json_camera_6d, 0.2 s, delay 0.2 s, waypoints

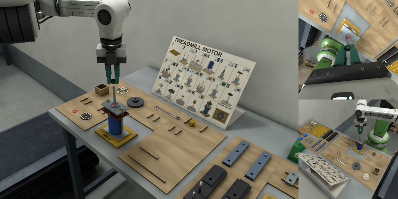R -125 -70 901, -3 84 55, 100 1 5, 17. Base. Camera 686, 3 -84 -55
{"arm": {"position": [-0.125, -0.070, 0.901], "rotation": [-0.040, -0.547, 0.836, 0.999, 0.006, 0.051], "gripper": 0.017}, "base": [0.000, 0.000, 0.000]}

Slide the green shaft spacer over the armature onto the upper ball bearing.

{"arm": {"position": [-0.126, -0.033, 0.925], "rotation": [-0.041, -0.548, 0.836, 0.999, 0.003, 0.051], "gripper": 0.012}, "base": [0.000, 0.000, 0.001]}
